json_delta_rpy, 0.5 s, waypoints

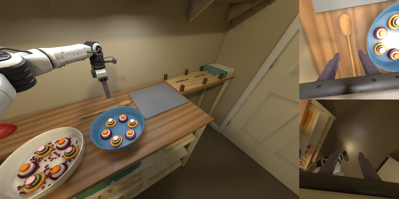R 357 -388 1091, 0 0 -100, -44 -90 0, 60. L 592 416 979, 0 0 -100, -73 -68 0, 60. Base. Head 15 38. Camera 153 22 1338, 76 20 -61, 26 -97 0

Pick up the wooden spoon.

{"right": {"position": {"x": 0.1, "y": 0.0, "z": -0.1}}, "left": {"position": {"x": 5.1, "y": -6.3, "z": -60.8}, "rotation": {"roll": 0.0, "pitch": 0.0, "yaw": 0.9}, "grip": 0.30}, "head": {"pan": -0.1, "tilt": 0.0}}
